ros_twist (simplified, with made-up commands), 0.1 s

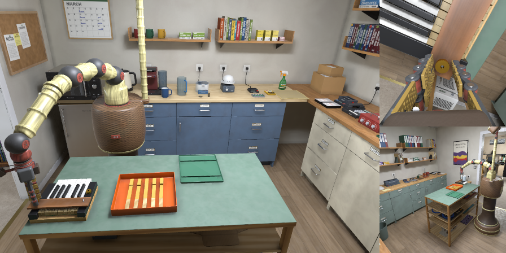R 811 -243 94, 0 0 -100, 90 44 0, 32. Base. Camera 1715 334 853, -90 10 -42, 10 99 2

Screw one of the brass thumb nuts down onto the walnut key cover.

twist: {linear: {x: 0.002, y: 0.002, z: 0.005}, angular: {x: -0.01, y: 0.02, z: 1.89}}
gripper: {position: 0.018}
cmd_vel: {linear: {x: 0.000, y: 0.000}, angular: {z: 0.00}}
